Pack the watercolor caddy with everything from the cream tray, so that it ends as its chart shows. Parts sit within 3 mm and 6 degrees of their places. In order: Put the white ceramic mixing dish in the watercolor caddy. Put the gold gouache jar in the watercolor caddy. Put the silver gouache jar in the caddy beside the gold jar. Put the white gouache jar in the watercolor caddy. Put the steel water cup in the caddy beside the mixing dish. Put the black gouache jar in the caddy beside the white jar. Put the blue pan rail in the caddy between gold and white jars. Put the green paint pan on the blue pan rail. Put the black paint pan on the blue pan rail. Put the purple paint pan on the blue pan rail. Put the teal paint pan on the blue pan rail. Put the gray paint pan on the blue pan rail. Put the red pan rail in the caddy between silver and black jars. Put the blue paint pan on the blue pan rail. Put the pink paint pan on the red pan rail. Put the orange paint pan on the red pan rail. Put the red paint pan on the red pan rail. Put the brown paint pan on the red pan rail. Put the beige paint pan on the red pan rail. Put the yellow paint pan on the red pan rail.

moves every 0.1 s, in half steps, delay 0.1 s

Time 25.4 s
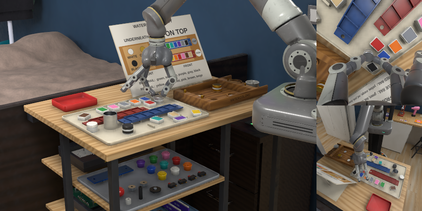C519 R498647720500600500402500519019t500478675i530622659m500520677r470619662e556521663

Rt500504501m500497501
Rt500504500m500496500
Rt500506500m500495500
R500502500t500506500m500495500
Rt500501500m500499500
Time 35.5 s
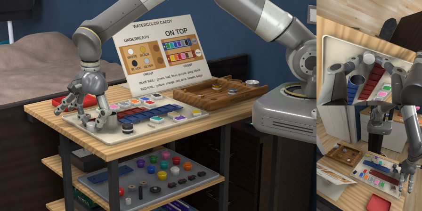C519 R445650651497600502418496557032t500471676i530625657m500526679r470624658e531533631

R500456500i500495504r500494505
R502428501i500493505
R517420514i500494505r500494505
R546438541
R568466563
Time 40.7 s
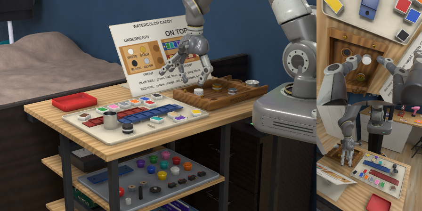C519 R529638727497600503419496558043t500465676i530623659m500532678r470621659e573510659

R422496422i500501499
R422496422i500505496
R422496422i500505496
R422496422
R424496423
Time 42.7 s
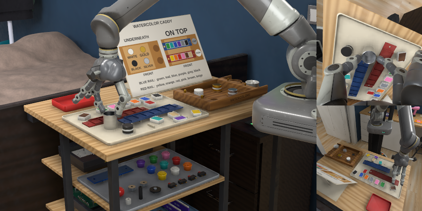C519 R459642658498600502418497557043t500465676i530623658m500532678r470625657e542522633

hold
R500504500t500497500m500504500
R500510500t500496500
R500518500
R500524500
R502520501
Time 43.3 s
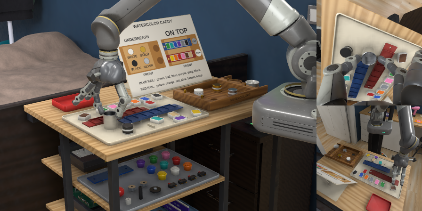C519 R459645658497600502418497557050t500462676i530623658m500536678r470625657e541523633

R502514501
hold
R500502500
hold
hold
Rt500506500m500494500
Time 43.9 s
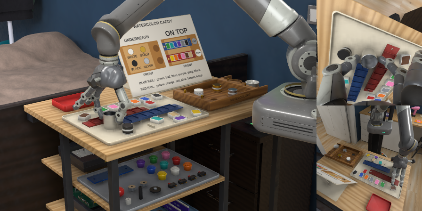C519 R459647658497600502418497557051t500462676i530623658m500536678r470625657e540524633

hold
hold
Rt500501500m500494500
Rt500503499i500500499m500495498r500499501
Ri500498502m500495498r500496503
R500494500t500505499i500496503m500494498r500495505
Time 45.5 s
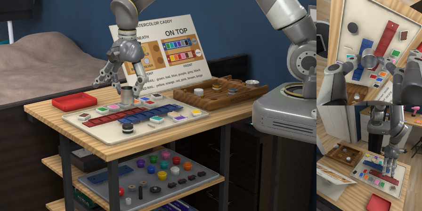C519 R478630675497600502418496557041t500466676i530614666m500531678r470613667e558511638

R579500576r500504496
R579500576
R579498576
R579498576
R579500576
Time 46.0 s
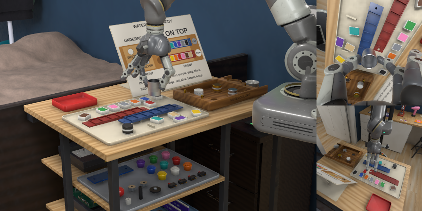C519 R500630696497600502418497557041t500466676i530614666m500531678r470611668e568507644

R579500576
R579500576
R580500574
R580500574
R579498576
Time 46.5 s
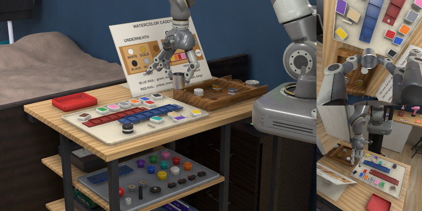C519 R522630717497600502418497557041t500466676i530614666m500531678r470611668e574506651

R581498577
R579500576
R577500575
R579500576
R579500576
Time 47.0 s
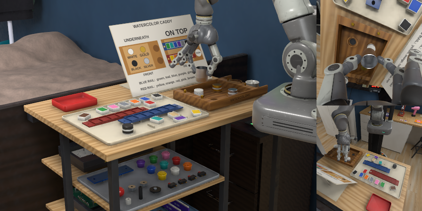C519 R544630738497600501418497557041t500466676i530614666m500531678r470611668e579508661

R579500576
R579500576
R580500574
R580502574
R570512567
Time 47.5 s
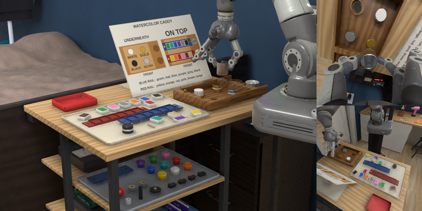C519 R565630757497600501418497557041t500466676i530614666m500531678r470611668e583513671

R553526553
R533532532
R514530512
R502520501
hold
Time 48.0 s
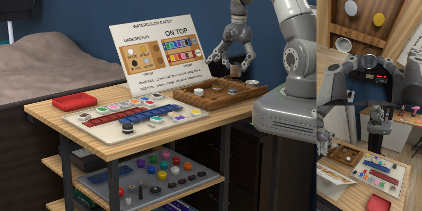C519 R577637769497600501418497557041t500466676i530614666m500531678r470611668e586519682

hold
hold
hold
R500502500
R501508498
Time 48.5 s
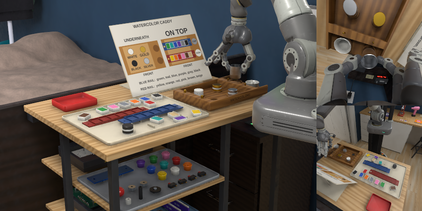C519 R577638769498600502418497557041t500466676i530614666m500531678r470611668e586520682

R499514497
R498516499
R500518500
R502518501
R500510500
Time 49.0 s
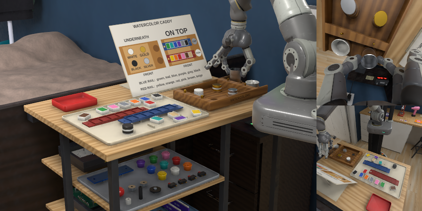C519 R577642769498600502418497557041t500466676i530614666m500531678r470611668e586521684

R500502500
hold
hold
Rt500502500i500501499m500497500r500503498
R500498500t500501500i500501500m500499500r500501500
R500496500t500498500m500501500
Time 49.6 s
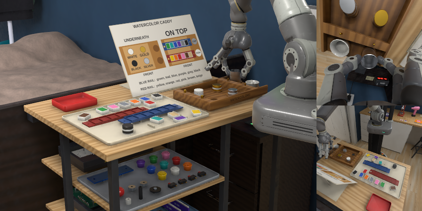C519 R577643769498600502418497557042t500466676i530613667m500532678r470611668e586521684

R500494500t500497500i500501499m500503500
R500486500t500496500r500498501
R499474497i500499501r500500501
R491454488t500499500i500505496m500502500r500506496
R480444475i500507494r500511492
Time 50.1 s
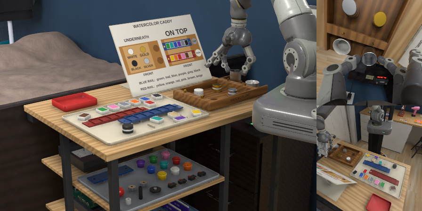C519 R576636768497600502418497557049t500462676i530615666m500535678r470612668e586518681

R458460449i500509493r500511491
R438486426i500507494r500509492e478468444
R429500417r500505496
R430504415i500502498r500505496
R433506415
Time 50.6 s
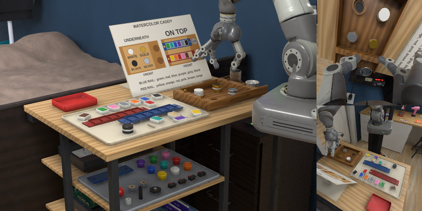C519 R562632751497600502418497557050t500462676i530623658m500536679r470621661e583511669

R430506415i500501499
R429508414r500503497
R430508415
R430506415
R430506415
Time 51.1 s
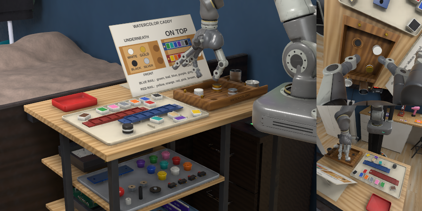C519 R541634725498600502418497557050t500462676i530624657m500536679r470622659e579505654

R430506415
R430506415
R430506415
R430508415
R431508418
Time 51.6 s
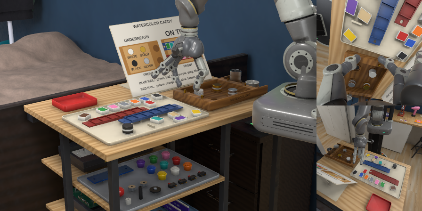C519 R523635704498600502418497557050t500462676i530624657m500536679r470622659e576504646

R432506416
R430506415
R430506415
R430508415
R430506415
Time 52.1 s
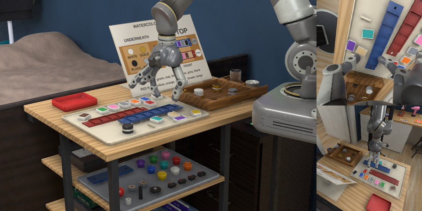C519 R504637681498600502418497557050t500462676i530624657m500536679r470622659e570505639

R430506415
R430506415
R432508416
R433508419
R438514426
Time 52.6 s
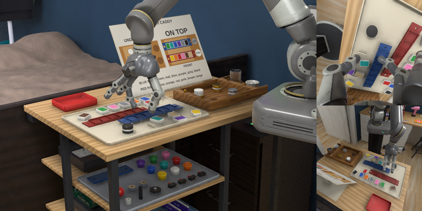C519 R484639657498600502418497557050t500462676i530624657m500536679r470622659e560508632

R449520439
R469522462
R486520483
R496512495
hold
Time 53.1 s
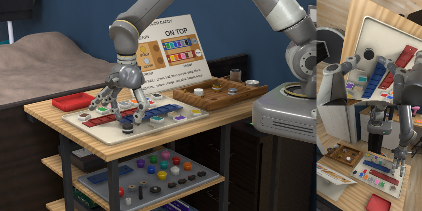C519 R474645646498600502418497557050t500462676i530624657m500536679r470622659e551514628

R500500500
hold
Rt500504500m500496500r500503498
R500504500t500504499i500498502m500494499r500501499
R502510501i500501500m500496500r500502498
R502518501t500504499i500499501m500495499r500499500
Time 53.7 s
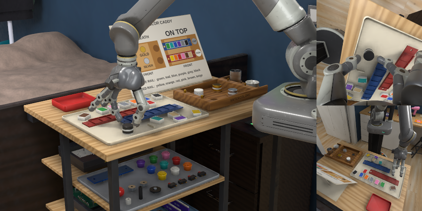C519 R474646646497600502418497557042t500465676i530624658m500531678r470623658e551514628

R500524500t500501500i500501499m500501500r500501499
R500520500m500501500
R500514500
Ri500503497
hold
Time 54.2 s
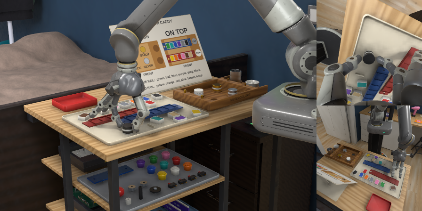C519 R474650646498600502418497557041t500466676i530622659m500531678r470625657e548516629

hold
Rt500505500i500502498m500495500
hold
Rm500495500
Rt500505500i500503497m500495500
Rt500499500m500495500
Rt500502500i500503498m500497499r500499501
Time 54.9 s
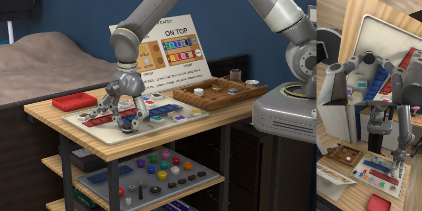C519 R474650646497600502418497557032t500471676i530621660m500526678r470625657e548516629

R502494501t500502499i500500499r500495505
R503482502t500504499i500499501m500496499r500493506
R514470512502502501500i500495504
R534464533i500493505m500496499
R553466553500504500500i500496503r500497502
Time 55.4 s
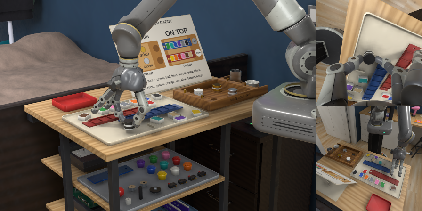C519 R478645649497600503419496558031t500471676i530618663m500526678r470618663e554512629

R569474569498506499500i500496503r500496503
R575482574498506499500
R579486576500506500500
R579486576501506498500
R577486575501506498500
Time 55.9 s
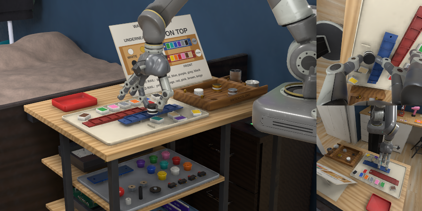C519 R497640667496600502422496562031t500471676i530614666m500526678r470614665e565506634

R577486575500508500500
R577486575498508499500
R579486576499506497500
R579488576501506498500
R577486575501506498500
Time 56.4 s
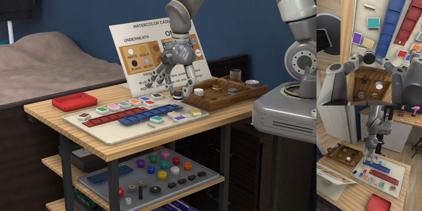C519 R518636688497600502426496567031t500471676i530614666m500526678r470614666e577502638

R577486575501506498500
R577486575501506498500
R579486576501506498500
R577492575500506500500
R575504574500508500500e500506525
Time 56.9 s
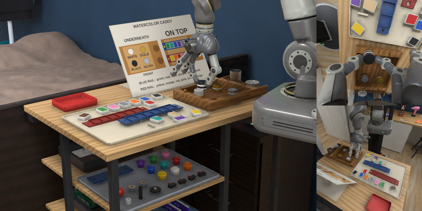C519 R540632709497600503430496571031t500471676i530614666m500526678r470614666e584500643

R559528558
R528558527501502498500
R508566507
R500548500
R500524500
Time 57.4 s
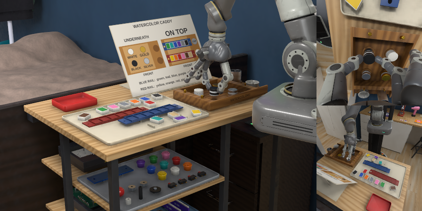C519 R551644719498600502432497573031t500471676i530614666m500526678r470614666e579505653

R500508500
R499502497
hold
hold
R500504500
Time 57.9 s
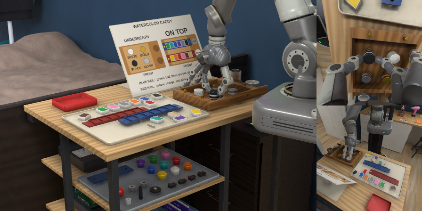C519 R551646719498600503432497573031t500471676i530614666m500526678r470614666e579505653

R500508500
R502510501
R502510501
R501510498
R499510497
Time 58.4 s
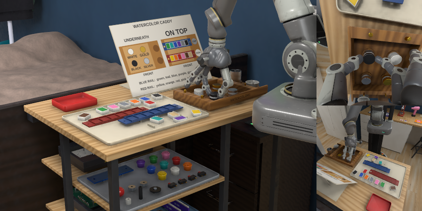C519 R551648719498600503432497573031t500471676i530614666m500526678r470614666e578506655

hold
hold
R500500500
hold
Rt500502500m500497499r500499500
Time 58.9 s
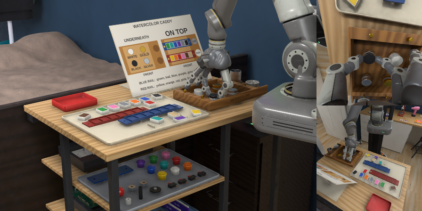C519 R551649718498600503432496573031t500471676i530614666m500526678r470614666e577506655

Rt500501500m500499500
R500498500t500499500m500501500r500501500
Rt500498500m500502500
R500494500t500496500m500503500
R500480500
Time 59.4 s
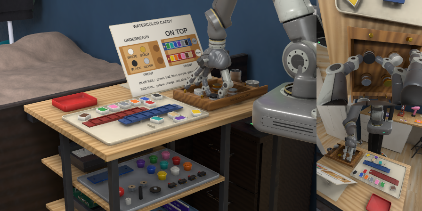C519 R551649719498600503432497573034t500470676i530614666m500528678r470615665e577506655

R497464498t500498500i500503498m500503500r500502498
R483446490i500507495r500505496
R465438481i500508493m500501500
R436460462498502499500i500507494r500506495
R415490448r500505496
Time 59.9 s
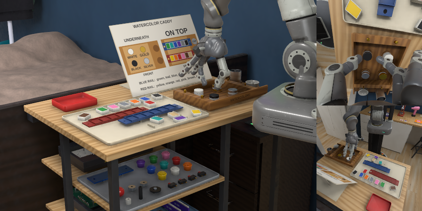C519 R545636715497600503432496573040t500467676i530620661m500531678r470617664e581503648

R405508445499502497500i500505496r500505496
R405510445499504497500i500505496r500508493
R406510443r500505496
R406510443497502501500r500503497
R406510443497502501500r500501499
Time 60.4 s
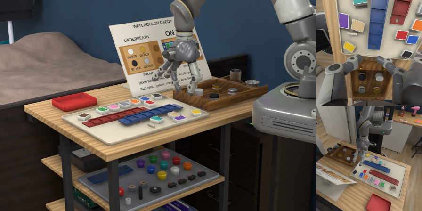C519 R519638700499600502434498575040t500467676i530623658m500531678r470624658e572505644

R407510446498502499500i500502498r500501499
R410514448498502499500
R417518451
R442522465499502502500
R470522481
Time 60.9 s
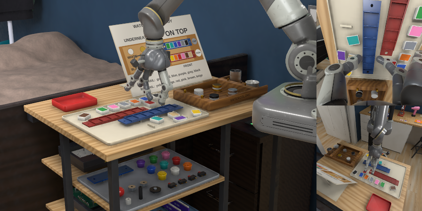C519 R494643685501600500436500577040t500467676i530623659m500531678r470624657e557512641

R490514494
R498504499
hold
hold
R502502501t500504500i500502498m500496500
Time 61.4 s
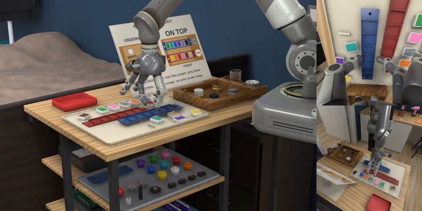C519 R492645684500600500436500577040t500467676i530623659m500531678r470624657e555513641

R500504500t500503499i500501499m500495499r500498502
R500510500t500503500i500502498m500497500r500500499
R500514500t500503499i500501499m500496499r500498501
R502516501t500499500i500503497m500499500r500500499
R502514501t500501500i500504496m500500501
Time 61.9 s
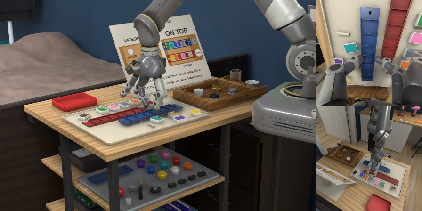C519 R492647684500600500436500577032t500471676i530621660m500526678r470620661e554514641

R500510500m500501500r500503497
R500506500
Ri500505496r500503497
Rr500503497
Ri500503497
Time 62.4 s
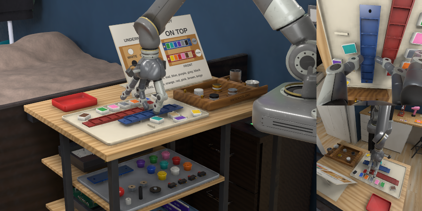C519 R492649684500600500436500577032t500471676i530624657m500526678r470617664e553515642

hold
Rt500503500m500496500r500509492
Rt500504500
Rt500504500m500496500
Rt500504500m500496500
Rt500504500m500496500
